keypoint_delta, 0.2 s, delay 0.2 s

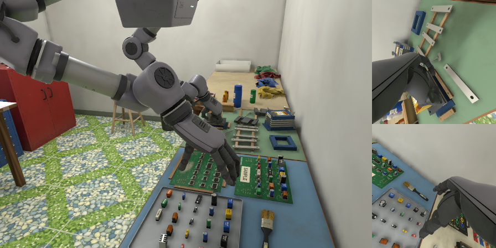R 42 316 467, 0 100 0, 96 0 -27, 96, tips 15 -12 123, 26 105 124, 5 106 125, -16 106 122, -40 102 103. L 118 483 1149, -9 88 47, -93 -24 27, 17, tips 16 -24 108, 23 -68 110, 5 -44 74, -11 -40 66, -27 -38 60. Base. Camera 1316, -1 40 92, 100 2 0

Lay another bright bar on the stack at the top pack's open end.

R500500500t500500500 L502509494490494502464504484t500501500i500500499m500500499r500500499l500500499 B500500500
